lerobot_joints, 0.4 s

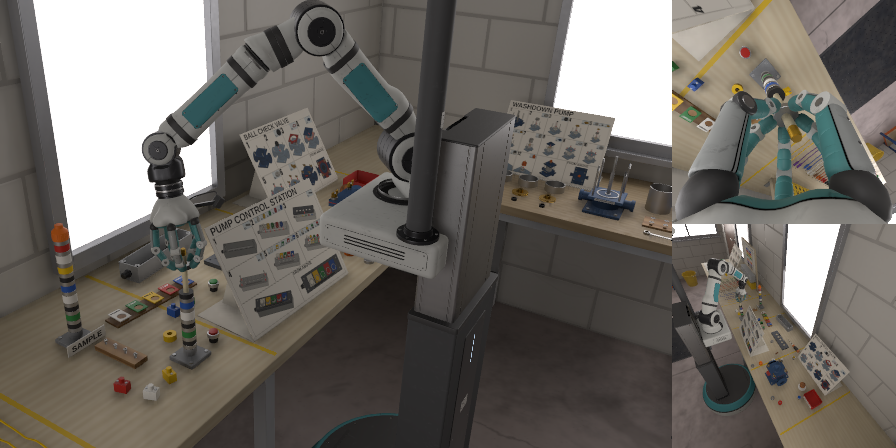R joints -44 32 100 17 55 -53, 391 407 1035, -24 9 -97, 6 99 8, 26, tips 0 -20 147, 21 -7 147, 15 17 147, -11 17 146, -17 -5 145. Torso joints 778. Base. Camera -505 1332 1744, 44 -79 -43, -86 -51 4
{"j1.pos": -44.3, "j2.pos": 32.3, "j3.pos": 100.1, "j4.pos": 16.6, "j5.pos": 55.0, "j6.pos": -53.3, "grip.pos": 16, "thumb_x.pos": 0.0, "thumb_y.pos": -20.2, "thumb_z.pos": 146.5, "index_x.pos": 21.3, "index_y.pos": -7.3, "index_z.pos": 147.1, "middle_x.pos": 14.8, "middle_y.pos": 17.0, "middle_z.pos": 147.3, "ring_x.pos": -11.5, "ring_y.pos": 16.7, "ring_z.pos": 146.2, "little_x.pos": -16.8, "little_y.pos": -4.6, "little_z.pos": 145.1, "t1.pos": 778.3, "forward.pos": 0.0, "left.pos": 0.0, "turn_left.pos": 0.0}

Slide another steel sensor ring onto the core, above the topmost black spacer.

{"j1.pos": -37.5, "j2.pos": 41.6, "j3.pos": 96.3, "j4.pos": 32.2, "j5.pos": 60.2, "j6.pos": -63.8, "grip.pos": 7, "thumb_x.pos": 1.0, "thumb_y.pos": -13.3, "thumb_z.pos": 144.3, "index_x.pos": 9.7, "index_y.pos": -0.4, "index_z.pos": 141.2, "middle_x.pos": 6.0, "middle_y.pos": 6.2, "middle_z.pos": 140.4, "ring_x.pos": -6.0, "ring_y.pos": 8.5, "ring_z.pos": 142.0, "little_x.pos": -11.4, "little_y.pos": -5.9, "little_z.pos": 143.6, "t1.pos": 777.8, "forward.pos": 0.0, "left.pos": 0.0, "turn_left.pos": 0.0}
